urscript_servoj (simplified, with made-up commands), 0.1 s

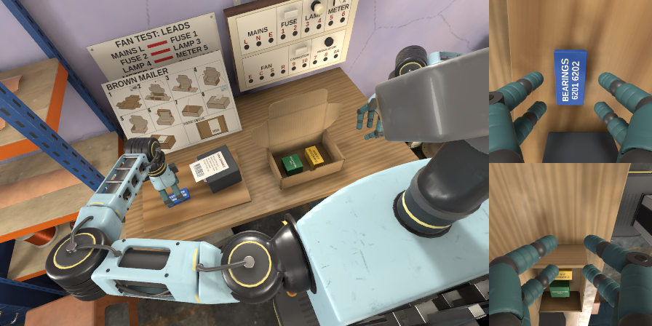R joints 88 71 -90 123 -84 80 51, 398 -218 914, 0 21 -98, -100 0 0, 26, tips 19 -21 131, 19 21 131, -19 22 131, -19 -22 131. L joints 95 76 -109 97 -90 76 28, 449 418 842, 0 0 -100, 99 13 0, 56, tips 19 36 131, 19 -36 131, -19 -36 131, -19 36 131. Torso joints 652. Base. Camera -27 224 1559, 57 -6 -82, -28 -95 -12
right: servoj([1.5345, 1.2386, -1.5642, 2.1446, -1.4658, 1.3912, 0.8918])
right: rq_move(195)
right: set_thumb([0.019, -0.021, 0.131])
right: set_index([0.019, 0.021, 0.131])
right: set_middle([-0.019, 0.022, 0.131])
right: set_ring([-0.019, -0.022, 0.131])
left: servoj([1.6624, 1.3294, -1.9104, 1.6936, -1.5777, 1.3212, 0.4911])
left: rq_move(128)
left: set_thumb([0.019, 0.036, 0.131])
left: set_index([0.019, -0.036, 0.131])
left: set_middle([-0.019, -0.036, 0.131])
left: set_ring([-0.019, 0.036, 0.131])
set_torso([0.652])
set_base([0.000, 0.000, 0.0000])

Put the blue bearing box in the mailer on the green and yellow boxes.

right: servoj([1.5358, 1.2393, -1.5633, 2.1456, -1.4643, 1.3927, 0.8920])
right: set_index([0.019, 0.022, 0.131])
right: set_middle([-0.019, 0.021, 0.131])
right: set_ring([-0.019, -0.021, 0.131])
left: servoj([1.6070, 1.3035, -1.9540, 1.6662, -1.5960, 1.2188, 0.4955])
left: rq_move(130)
left: set_index([0.019, -0.035, 0.131])
left: set_middle([-0.019, -0.037, 0.131])
left: set_ring([-0.019, 0.037, 0.131])
set_base([0.000, 0.000, -0.0001])
